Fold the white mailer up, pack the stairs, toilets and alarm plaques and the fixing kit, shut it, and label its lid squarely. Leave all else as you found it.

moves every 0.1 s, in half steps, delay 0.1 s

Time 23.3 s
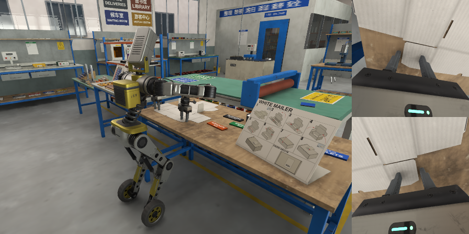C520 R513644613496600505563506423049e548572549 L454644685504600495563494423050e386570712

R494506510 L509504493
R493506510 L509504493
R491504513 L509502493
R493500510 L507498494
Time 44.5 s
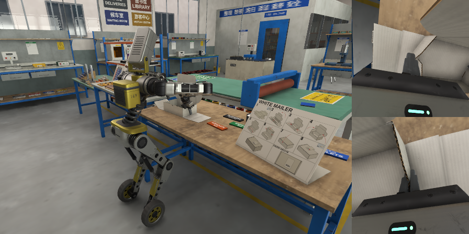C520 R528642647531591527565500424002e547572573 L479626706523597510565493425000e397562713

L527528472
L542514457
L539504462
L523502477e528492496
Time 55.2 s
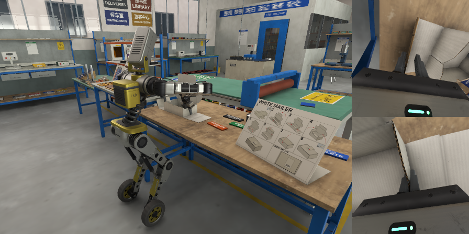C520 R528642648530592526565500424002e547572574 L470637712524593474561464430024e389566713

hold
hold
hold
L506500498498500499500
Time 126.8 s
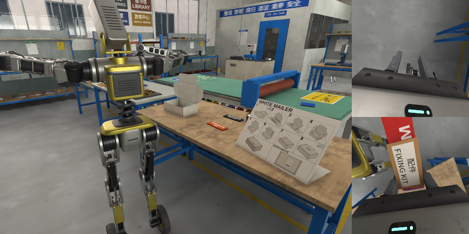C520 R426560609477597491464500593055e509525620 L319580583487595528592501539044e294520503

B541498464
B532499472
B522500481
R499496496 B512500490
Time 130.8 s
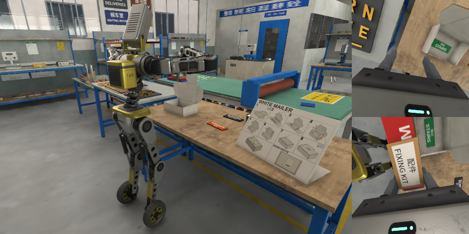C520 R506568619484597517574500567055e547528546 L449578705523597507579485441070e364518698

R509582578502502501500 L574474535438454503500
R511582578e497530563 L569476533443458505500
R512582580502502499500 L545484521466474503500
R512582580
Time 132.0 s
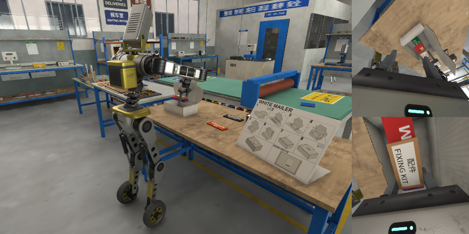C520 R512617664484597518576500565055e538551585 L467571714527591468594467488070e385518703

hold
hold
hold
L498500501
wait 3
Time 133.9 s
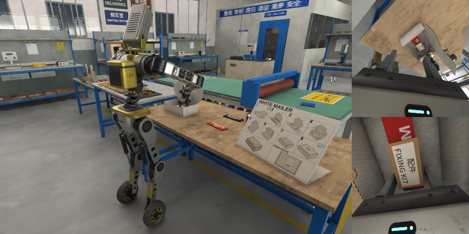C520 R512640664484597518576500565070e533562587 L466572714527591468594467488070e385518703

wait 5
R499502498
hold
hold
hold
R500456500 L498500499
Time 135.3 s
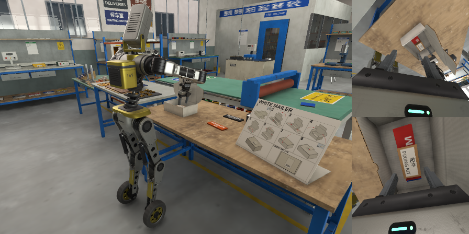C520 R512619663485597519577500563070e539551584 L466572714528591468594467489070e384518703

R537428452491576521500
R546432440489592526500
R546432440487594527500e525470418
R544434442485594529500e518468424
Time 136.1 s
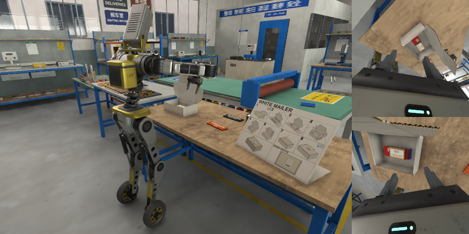C520 R530590639478594527575534444070e547540555 L466572713528591468594467489070e384518703

R544434442482590534500e494474433
R544434442481590536500
R543438445481584534500
R526462468489550520500
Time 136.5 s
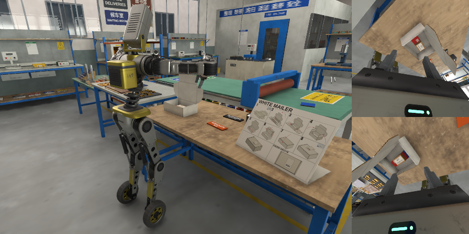C520 R540575626473591531512535407070e546534540 L466572713528591468594467489070e384518703

R507488490496516507500
hold
hold
hold
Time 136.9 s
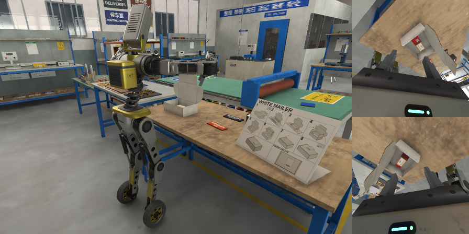C520 R542572624472591532496532405070e545533536 L466572713528591468594467489070e384518703

hold
R497492542502500501500 L541490491495500497500e535490501
R494482585507500504500 L583480479493500496500e573490501
R495480601508500506500 L597480477492500494500e582494498
R494478597508500506500 L595480478492500494500
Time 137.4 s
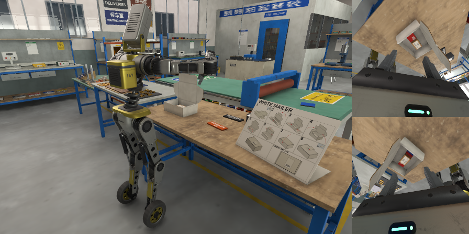C520 R542569635470589535495535407070e547533549 L478569711529589465593465490070e397516703

R491476596508500506500 L594476478494500493500
R491478596508500506500 L595478476493500491500
R494478597508502506500 L597478477492500492500
R492482589510502506500 L587484478494500493500
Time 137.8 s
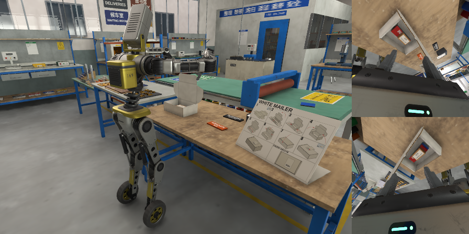C520 R540564657466585539493540408070e546532568 L499564706534585459591460492070e416518699

R486502547 L544504478496500495500e534502487
R482524501 L499524480
R473526478 L474524480
R467518472e508504460 L464518475
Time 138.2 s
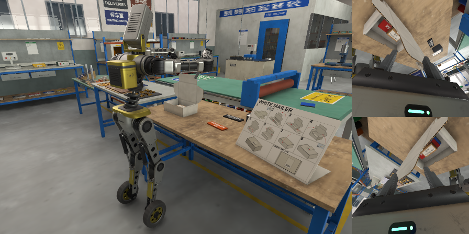C520 R536566665464583543492543410070e546534570 L506566701536583457590457493070e417519699

R458512462 L455510465
R448510454500498500500 L446508457500502500500
R453514457501492498500 L449514460503506497500
R466518468505486495500 L461518471505514495500e457496508
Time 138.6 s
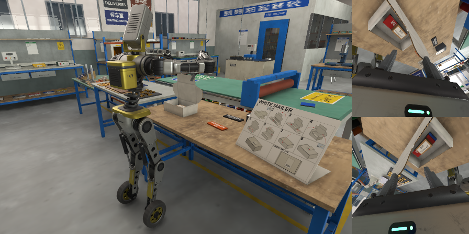C520 R526568656464583544493544411070e547535560 L496568692537583457589456492070e403518702

R481522478507480490500 L475520486508522492500
R494526487509472487500 L489524497511528489500
R503534495508470485500 L497534503513530488500
R508542500508470483500 L500542508513530488500
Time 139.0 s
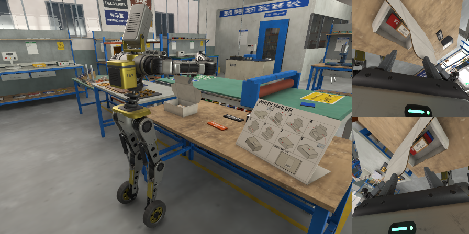C520 R522570652464582544509550414070e547536557 L491570689537582457583450476070e400519703

R509554502508470483500 L503552510513530488500
R509556502510472485500 L505556509515528487500
R507558502509476487500 L504558507512524490500
R507560504506484490500 L506560507509516493500
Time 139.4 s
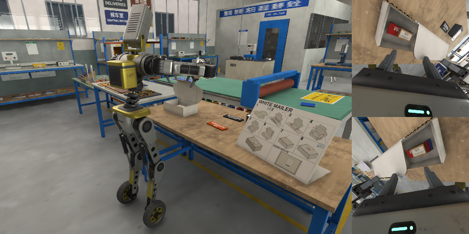C520 R523580652464582544534555424070e547541556 L491580690537582457569445454070e400525704

R513560509502492493500 L511560511505508496500e520522499
R516548512 L514548515
R505502503 L503502503
R492450492e504474493 L492450494
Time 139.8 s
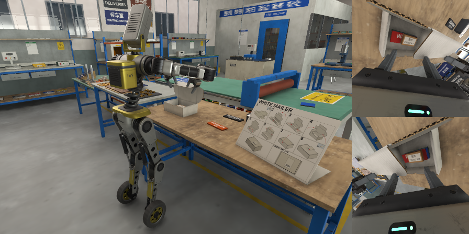C520 R526592654464583543542556428070e546546558 L493592692536583457564444446070e403530704

R492418492e505462496 L492418494
R502418493503496495492e505462495 L493418504505502496492
R523452464518484468500 L469452529528516475500
R540492435537472438500 L442492553556530453500
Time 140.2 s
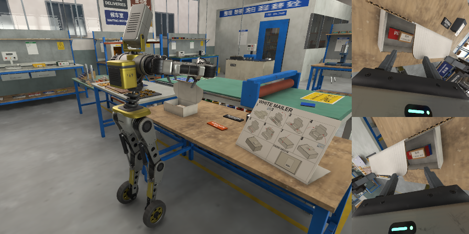C520 R525577652465583544544556430063e547539556 L492577692537583458563445445061e400524704

R554524441540464420500 L451524563570536447500e387518498
R568548467533464416500 L480548570576534452500e424526494
R575562492523468417500 L506564575579532462500e462526496
R568564504517474419500 L515564569576528468500e485530500
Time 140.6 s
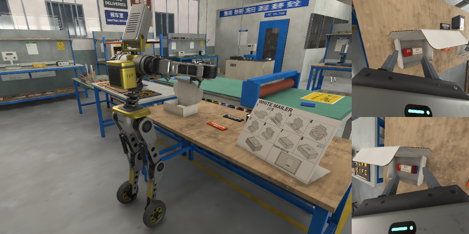C520 R537581641498579561584534459062e544539536 L483581705560579488527466410062e379527704

R541540505512484445500 L511540540550516480500
R515514502505494480500 L504514513519506493500
hold
hold
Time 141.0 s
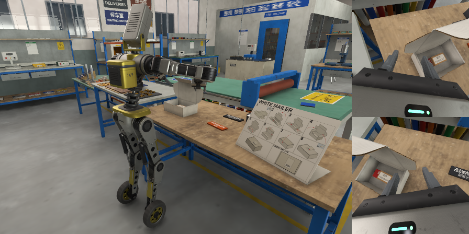C520 R546590642520569569596500473062e543542532 L485590715572569507510500401062e376531703

R504528528500504500500 L527528501500496500500
R507552556499506498500 L554552501502494499500
R509554562500510500500 L561556502500490500500
R508538552501514502500 L552538500498486501500
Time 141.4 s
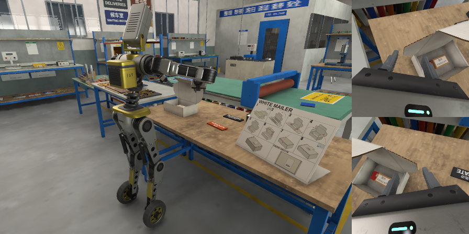C520 R547596648522569569596499471062e544546539 L491596715572569509512501401062e383534704

R503518534500516500500 L534518497498484501500
R500504521500518500500 L519506495500482500500
R496498507500526500500 L507500494500474500500
R493498498500534500500 L498500492500464500500
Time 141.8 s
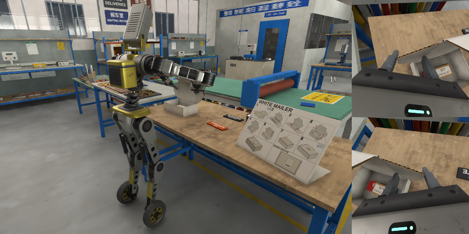C520 R548601656531569565590500457062e544553551 L499601714569570519526500404062e393540704

R488500495500544500500 L493500490500456500500e518522497
R483500492500550500500 L490498488500450500500
R475500492500546500500e490522555 L490498480500454500500
R465500495500536500500 L490500470500464500500
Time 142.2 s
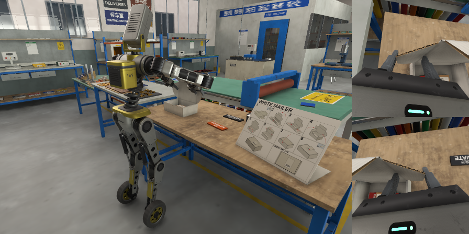C520 R547601654549569553574499432062e543558557 L497601713560570539554500416062e395544704

R452500499502518499500 L489500453499482498500
R441502504 L492502440499496498500
R441504512 L502504439500500500500
R446504521 L513504442
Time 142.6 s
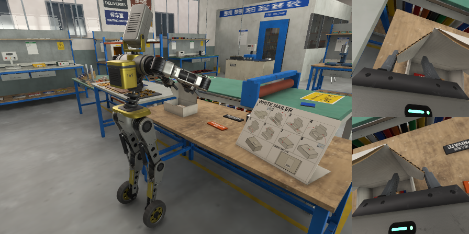C520 R536601654558568544561500421062e540563568 L494600703553568550568500427062e401549702

R454504527 L521504449
R466502526 L522504461
R481502516e492500525 L514502477
R500502500e502494501 L500502500e501494502
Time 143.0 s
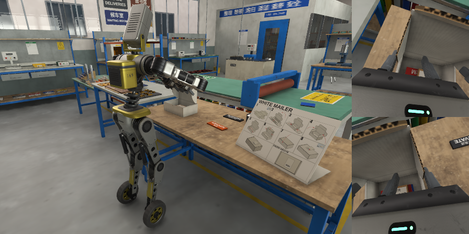C520 R527601659558569544561500421062e537565576 L498601693553569549568500427062e407551701

R537500463e519488449 L468500542e454482513
R561496429501496504517e532476398 L439498573496506499517e405474518
R519476428509476525500e532458369 L430478532476526496500
R464454446516456543512e522446361 L437456474455544494529
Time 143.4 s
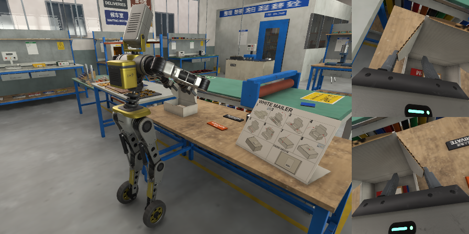C520 R535600649553570547564503423079e542559557 L490600703556570544565497424075e389545704

R459448466519458545500e508446386 L461448465452540491500
R481454484518470541500 L485452483457530489500
R493458496515474537500 L496458495460526490500e465490493
R496454499515474537509 L498454499460524490509e475516492
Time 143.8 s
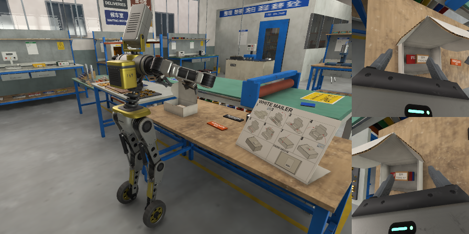C520 R528591643518574565576532444090e543551539 L482591697567574507543469415091e375537703

R505444503515476539500 L504446505459524493500e497526497
R517438508514480542500e495494481 L510438512457524493500e515520502
R529446523509488541500e499522513 L528446519458514497500
R543472544500502537500 L553470535464498506500
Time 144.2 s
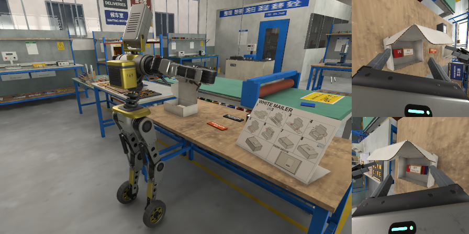C520 R531577644481565573569562463099e542547532 L484577700569565469525438426100e377542703

R546504554494520531494 L562502535472480512494
R529534546494540522500 L550534522480460510500
R511538526496540514500 L529538508487460506500
R501518510499520504500
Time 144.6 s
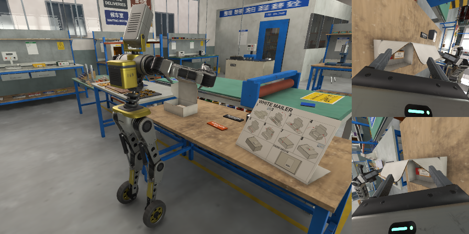C520 R539580654482563575546573450093e544551541 L495580705571563469541427446094e386543704

L502504499500494500500
hold
hold
hold
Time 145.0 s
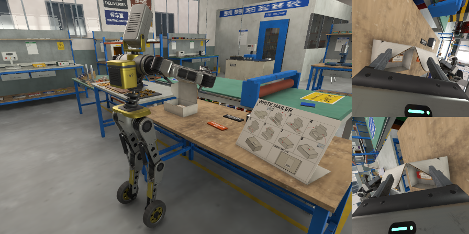C520 R539581655485563576543574448093e543551541 L496581706573563472544426449094e386543704

hold
R495504505496514501500 L507504494501486504500
R491506511494528500500 L511506487500470508500
R483504513492530500500 L511504478500468508500
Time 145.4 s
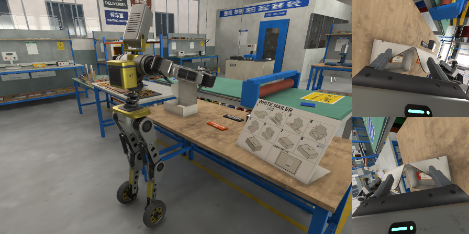C520 R538582655490565576539573443093e544551541 L497581705573564478550427452094e386543704

R478504512492528500497 L510504475500472508497e509468504
R470506519490528501500 L514506467501474510500e524466504
R465506524490524503497 L518506460501478510497
R469506515494510502500 L509508464500490506500
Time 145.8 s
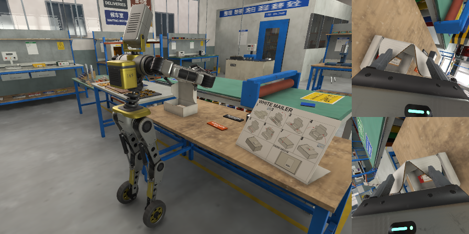C520 R533583659506570571525568431088e544553548 L499583698571570494564432463088e388536705

R471508500498494499500 L494510472501506502500
R466514482501478498500e500496477 L475516470501522498500
R459522472506466498495e498494457 L463522465500534494495
R457528466507460496500 L461528465504538493500
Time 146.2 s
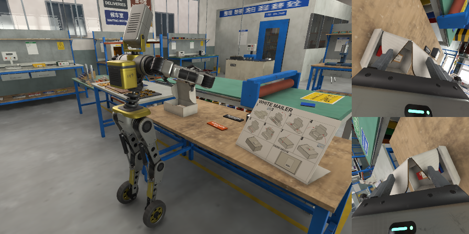C520 R524586656499570571535567435083e544554548 L495586690570570487558433455083e386536705

R457534466506460490496 L461534465509540493496
R460540469501460483500 L462538467515540496500
R463542471496460476500 L465542470523538500500
R470544473488464470500 L470544473533536505500
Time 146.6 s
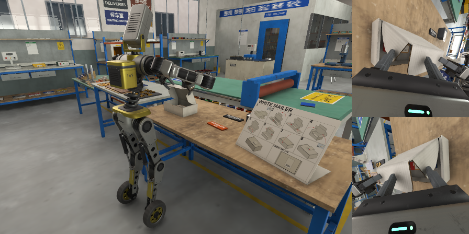C520 R517593650487570571557563448079e543554542 L488593684567569475542436435079e381540704

R475546476484468465500 L471544479540534510500
R477546477481472460500 L474546482543528513500e518490503
R486540479479478460508 L477544486543520511500e526488503
R503506482476486490500 L488526493527510507500e513496503
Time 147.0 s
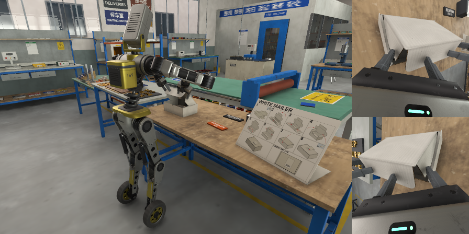C520 R511604644494582556585534459081e543555547 L481604679556582485526466410079e383539704

R522470488476494525515 L498510499509502504500e506504500
R530464504486506547500 L501504502502500501500e502502499
R532478524497516555504 Le500502500
R538500539500522558500
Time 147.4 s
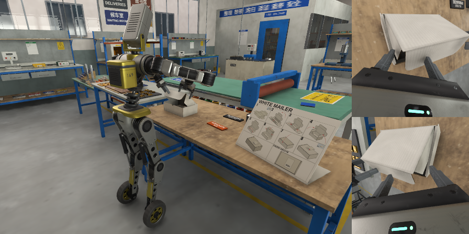C520 R516599645471583548571552453100e544551548 L481605678555583488524471408079e384540704

R539520551500524552500
R528552555493520527500
R511576549484510500500 L502500501504500501505
R500576531483504490500 L505496505526510503500
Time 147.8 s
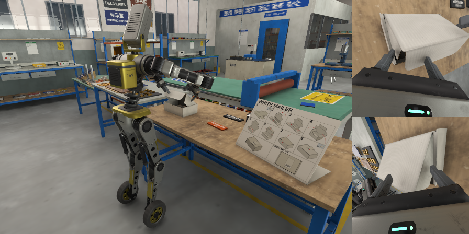C520 R522607655459577549551564442100e543557554 L481605678555583488524471407079e384540704

R498560515487502491500 L508492508543518507500
R499534502 L510502507533512505500
R498520499497500497500 L513514509513502501500
L513526511
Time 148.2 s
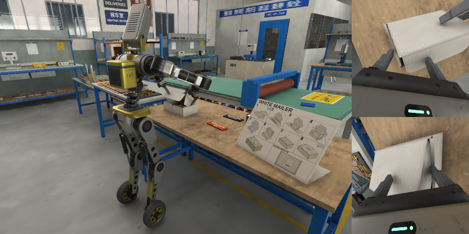C520 R522615658463582544553557437098e541560563 L482604679552586502516493401084e389538705

R497518497498498499500 L514530513
R496522499490498493500e500492516 L511532509e515508500
R494526502482498486500 L504534505
R494528502479498483500 L501532502
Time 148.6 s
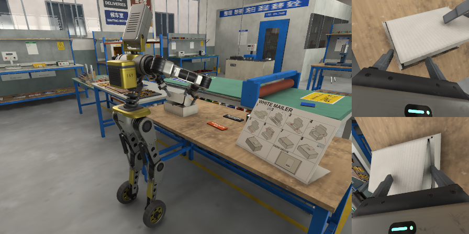C520 R522616659467586539555551434099e542559565 L483611680552586502515493401085e391541704

R494528502481500483500 L498530501
R496528499481500484500 L496528499
R496526499482498486500 L495526497
R496526499485498490500 L495524495
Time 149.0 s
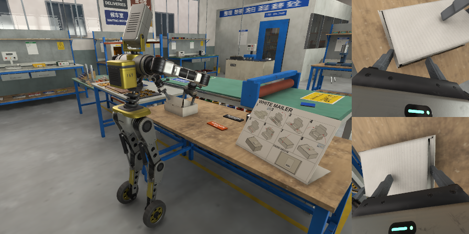C520 R521618659479594527561534428099e541556573 L482617679552586502516493401085e391544704

R496524499487500491500 L492518492500498500500
R498522499489500491500 L484506486
R497518497490500493500 L475490484
R496512495487500489500 L463462500
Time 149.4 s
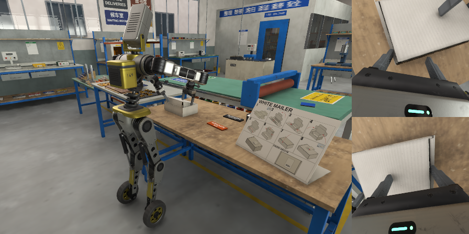C520 R521620660486597518563523426099e539555579 L479619677552586503516494402084e390547703

R495508491482502486500 L458444520
R493506490479502485500 L474460518
R491506490479500483500
R494510493481498484500 L500500500
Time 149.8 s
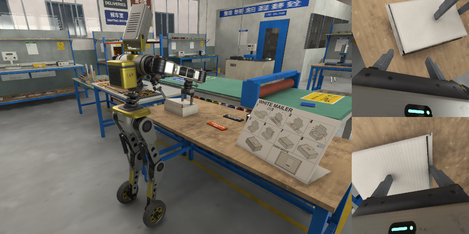C520 R519621658498600503564504423100e536553588 L472611679552586503516494402084e380541703

R495510495484498486500
R496508495487500489500
R496506495492498492500
R502484491495498495500e503484503
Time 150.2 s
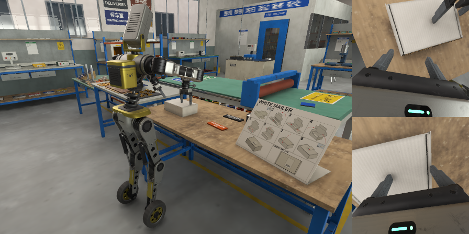C520 R519622658506600494564492423100e534552593 L472611679551586503517494402084e380541703

R503462489e511474495
R507448490e515470487
R508450492
R505468495
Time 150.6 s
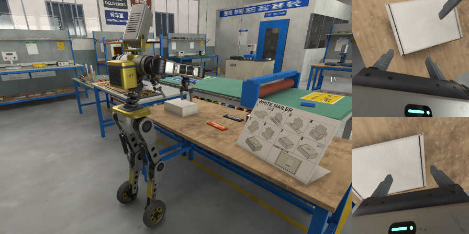C520 R520614656507600493564490424100e536548592 L472611679551586503516494402084e380542703

hold
hold
hold
R542494472503484497490 L491470519493484506500e492472502
R585488441508468492480 L481442543486466510500
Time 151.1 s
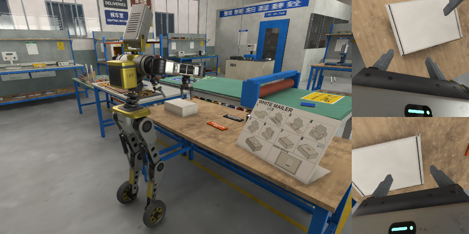C520 R520611656507600493564490424100e537546591 L472611679551586503517494402084e380541703

R602486428509464489500 L472450562484460511500
R601488428507464490490 L464472579484460511500
R600486433505462488500e523476404 L460482588485460513500
R600486433504462486489 L462484581487462512500
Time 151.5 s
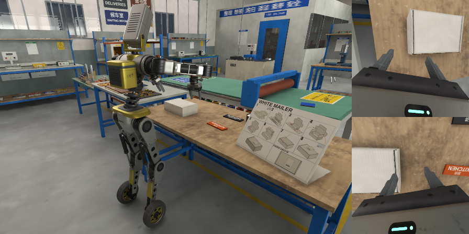C520 R541608641514599501581489442070e545543570 L466601692543590506544485411084e373535703

R599488431504464486500 L476490548493476506500
R599488431504466486490 L492498517
R599486431502464485500
R599486431501464483495
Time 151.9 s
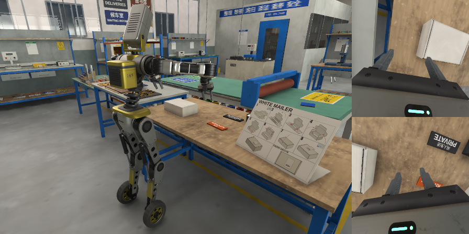C520 R563605626523597511592482466049e547539550 L460599703537592508560482422084e369533702

R599486431501464483500e486488427
R599488431501466481500e484488436
R599486431501466481500e486490448
R599486431499466482500
